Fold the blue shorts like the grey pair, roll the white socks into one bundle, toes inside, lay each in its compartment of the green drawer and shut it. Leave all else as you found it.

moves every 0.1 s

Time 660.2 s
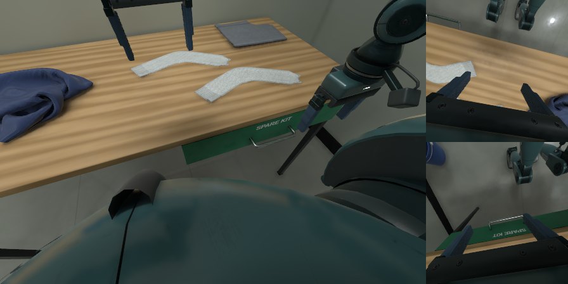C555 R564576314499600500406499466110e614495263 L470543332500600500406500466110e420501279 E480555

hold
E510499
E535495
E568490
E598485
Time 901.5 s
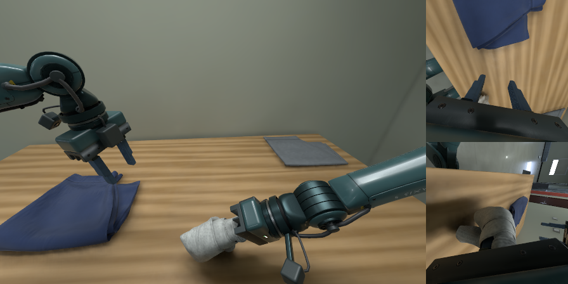C530 R495587297416554506446420472003e603516285 L444564320515598510533485593051e380523268 E495530

E485571
E486562
hold
hold
hold
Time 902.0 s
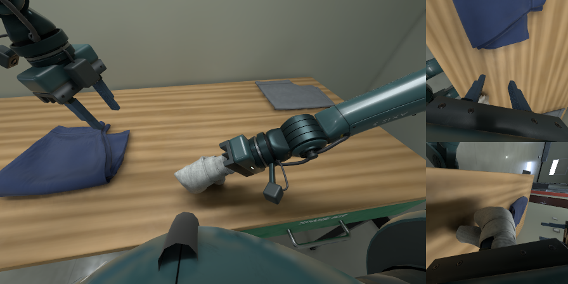C545 R491580299416554501448420469003e600510293 L438557319514598511527485595051e377516262 E491545

hold
hold
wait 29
R500500502496502500500
R500500503493505500500
R500500505491508500500
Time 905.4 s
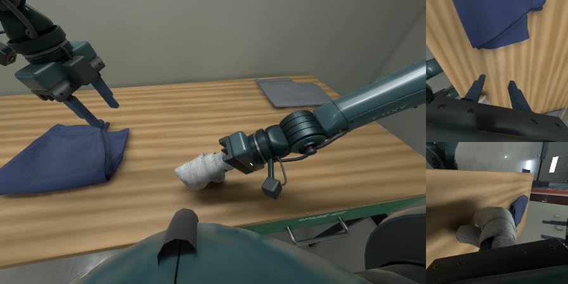C546 R490580300416555501447419473003e598507293 L438557319514598511527485595051e377516262 E491546

R501500506488510500500
R500500507487510500500
R500500507486510500500
R501500508486511501500
R501499508486511501500
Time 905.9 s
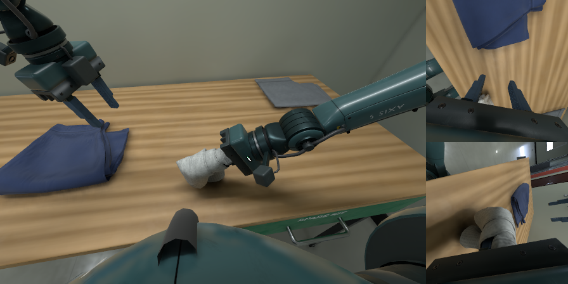C546 R491580303416555504445416501003e599509293 L438557319514598511527485595051e377516262 E491546

R500500507486511500500
R500500507486511500500
R501500508486511501500
R501500508486511501500
R501500507486511501500
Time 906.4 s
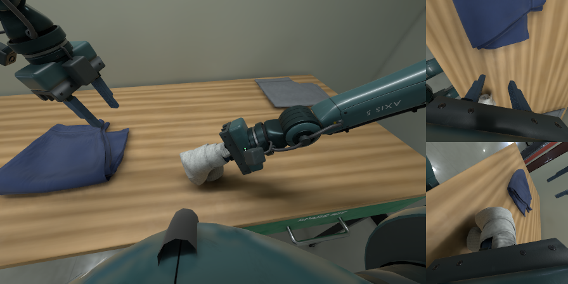C546 R491580307416555507451421537003e599510293 L438557319514598511527485595051e377516262 E491546

R501500507486511501500
R501499508486511501500
R501499508486511501500
R501500507487511502500
R501500507487511502500
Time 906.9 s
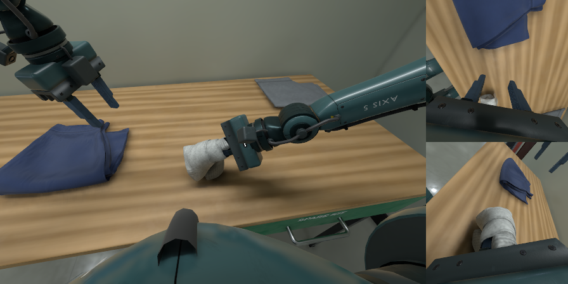C546 R491580311417554510464433565003e599509293 L438557319514598511527485595051e377516262 E491546

R501500508486511501500
R502500508486511501500
R501500507486511502500
R501500507487511502500
R501500507487511502500
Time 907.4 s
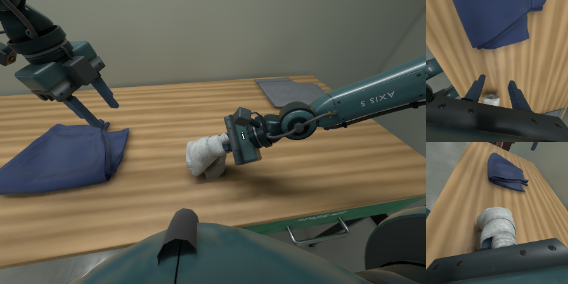C546 R492580315417555513481451585003e599509293 L438557319514598511527485595051e377516262 E491546

R502499507486511502500
R502500507486511502500
R502500507486511502500
R501500507486511503500
R501500508487511503500
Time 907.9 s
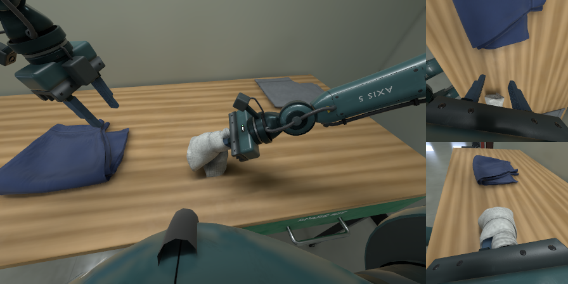C546 R493580318418555515500472596003e599509293 L438557319514598511527485595051e377516262 E491546

R502500508487511502500
R502499507486511502500
R502500507486511503500
R502500507486511503500
R502500507486511503500
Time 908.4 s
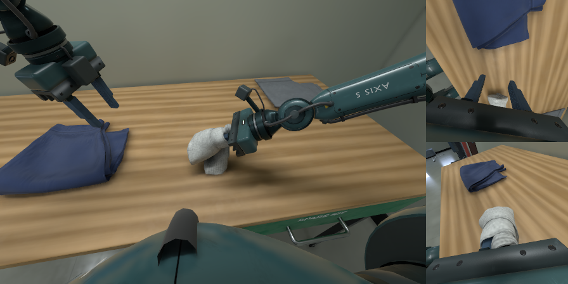C546 R494580323418555518522501597003e599509293 L438557319514598511527485595051e377516262 E491546

R501500507487511503500
R502500507487511503500
R502500507486511503500
R502500507486511504500
R502500507487511504500
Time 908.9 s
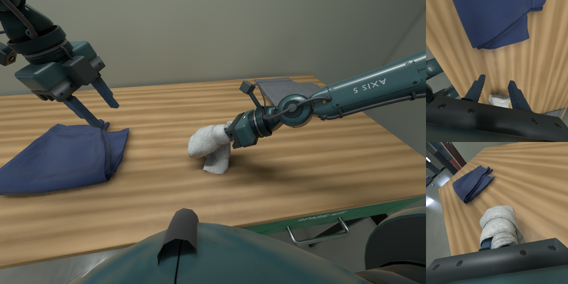C546 R495580326419555521539524589003e599510293 L438557319514598511527485595051e377516262 E491546

R502499508487511503500
R502500507486511503500
R502500507486511504500
R503500507487511504500
R503500507487511504500
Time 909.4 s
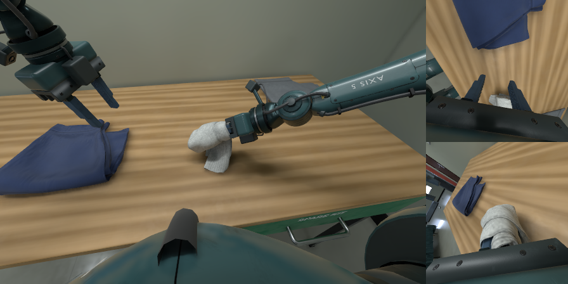C546 R496580330420554524554550568003e599509293 L438557319514598511527485595051e377516262 E491546

R502500507487511504500
R502500507487511504500
R503500507487511504500
R503500507487511504500
R503500507487511504500
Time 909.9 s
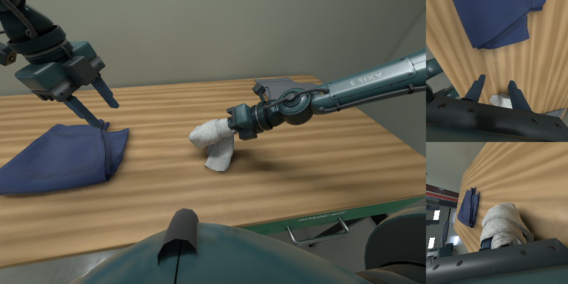C546 R498580334421554527561568542003e599509293 L438557319514598511527485595051e377516262 E491546

R502500507487511504500
R502499507487511505500
R503499506487511505500
R503500506487511505500
R503500507487511505500
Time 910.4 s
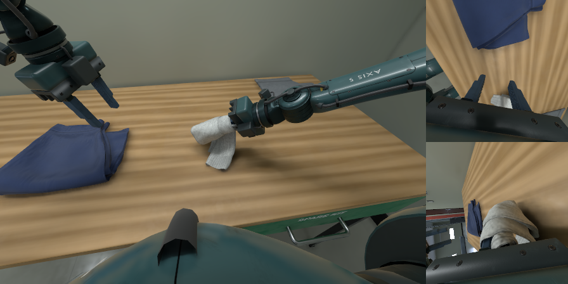C546 R499579337421554530560579514003e599509293 L438557319514598511527485595051e377516262 E491546

R503500507487511505500
R503500507487511505500
R503500507487511505500
R503500506488510505500
R502500505489509504500
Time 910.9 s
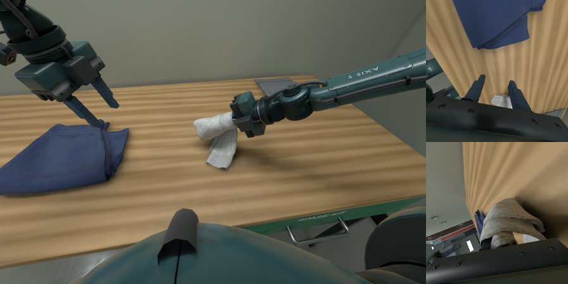C546 R501580341423554533550584481003e599510293 L438557319514598511527485595051e377516262 E491546

R502500504491507503500
R501500503494505502500
hold
R500500501499501501500
hold
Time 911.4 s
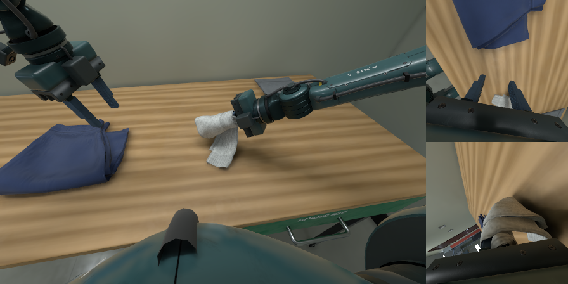C546 R501580343423554534545583469003e599509293 L438557319514598511527485595051e377516262 E491546

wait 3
R501500500e497495500
Re495493500
R502501501e495491501
Re495492501
Re496494500
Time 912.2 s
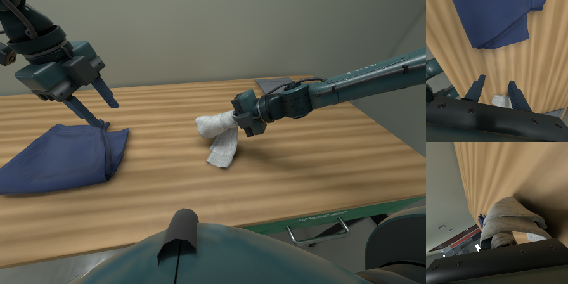C546 R502580343423555533546583469003e599508293 L438557319514598511527485595051e377516262 E491546

hold
R500499501
hold
hold
R501500501497503501500
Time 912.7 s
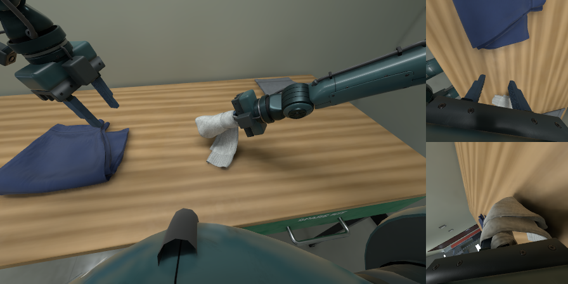C546 R502579343423554534545584469003e598507293 L438557319514598511527485595051e377516262 E491546

R501500502494505502500
R501500502491507504500
R501500503489509505500
R502501504487510506500e496495500
R502500504487510506500e494492500
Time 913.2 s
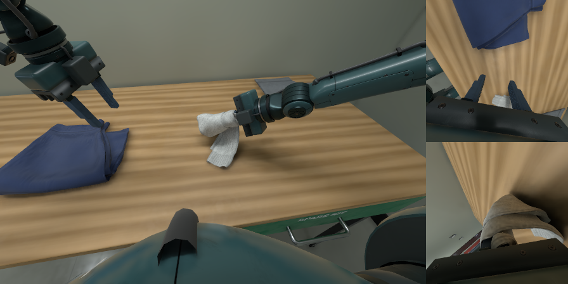C546 R502579344423554535533580450003e598507293 L438557319514598511527485595051e377516262 E491546

R502499504487511506500e496494500
R503500504487511506500e497495500
R502500504487510506500e496495500
R502500504487510506500e498498500
R502500505487511506500e508511500
